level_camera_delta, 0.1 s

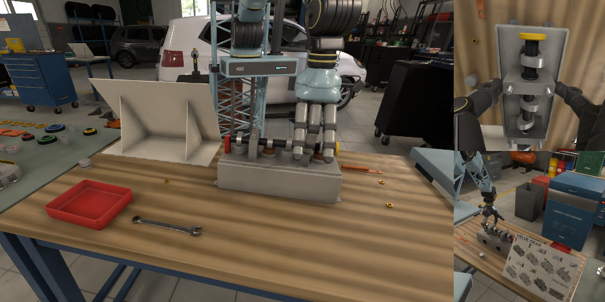R 209 240 528, -1 100 1, -22 0 -98, 78, tips 0 -53 176, 30 125 156, 0 49 178, -30 120 161. Base. Camera 394, 0 47 88, 100 0 0

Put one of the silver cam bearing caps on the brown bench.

R500500500500500500482t500521496i500491508m500466493r500495504 B500500500
